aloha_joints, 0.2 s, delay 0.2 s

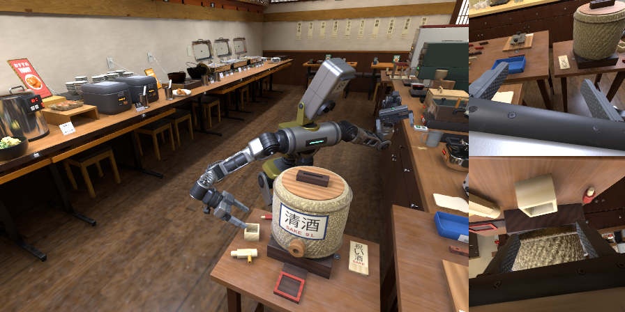R joints -30 53 54 99 -64 99 -72, 297 -437 791, 35 74 -57, -90 43 0, 86. L joints -8 64 79 137 -56 81 -17, 266 277 1057, 71 -64 -30, -71 -61 -37, 110. Torso joints 214. Base. Camera 1010 -701 1446, -85 27 -45, 32 95 -3
[-0.144, 1.120, 1.370, 2.394, -0.976, 1.410, -0.301, 1.00, -0.525, 0.932, 0.948, 1.722, -1.110, 1.728, -1.254, 0.78, 0.214, 0.000, 0.000, 0.000]

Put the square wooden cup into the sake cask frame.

[-0.144, 1.120, 1.370, 2.394, -0.976, 1.410, -0.301, 1.00, -0.510, 0.926, 0.887, 1.686, -1.142, 1.698, -1.309, 0.78, 0.214, 0.000, 0.000, 0.000]
